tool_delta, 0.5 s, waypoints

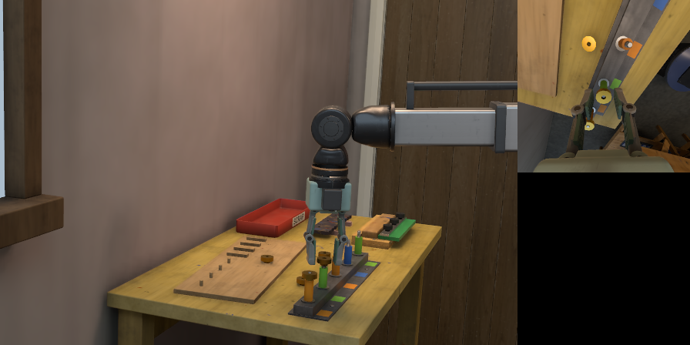R 132 365 1324, 0 100 0, 100 0 7, 34. Camera 1220, 1 17 99, 100 -4 0

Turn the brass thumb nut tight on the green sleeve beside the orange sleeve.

R500500500500500371500
